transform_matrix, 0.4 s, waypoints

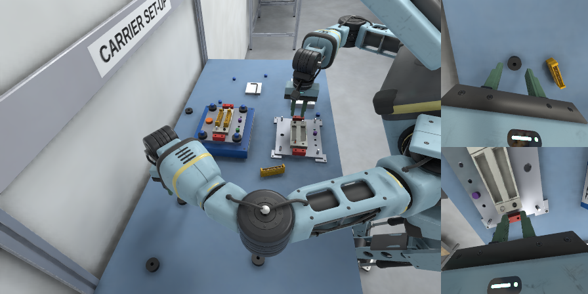R 434 -45 64, 1 0 -100, 94 33 1, 25. L 590 459 50, 0 0 -100, -91 -40 0, 48. Base. Camera 196 707 670, 46 -53 -71, -81 -58 -9
right matrix: -0.330 0.944 0.005 0.434 0.944 0.330 0.004 -0.045 0.002 0.006 -1.000 0.064; gripper: 0.025
left matrix: 0.404 -0.915 0.000 0.590 -0.915 -0.404 -0.005 0.459 0.004 0.002 -1.000 0.050; gripper: 0.048
base: 0.000 0.000 0.000

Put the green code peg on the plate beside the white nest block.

right matrix: -0.709 0.705 0.000 0.440 0.705 0.709 0.005 -0.132 0.004 0.003 -1.000 0.063
left matrix: 0.404 -0.915 -0.001 0.590 -0.915 -0.404 -0.002 0.458 0.002 0.002 -1.000 0.050
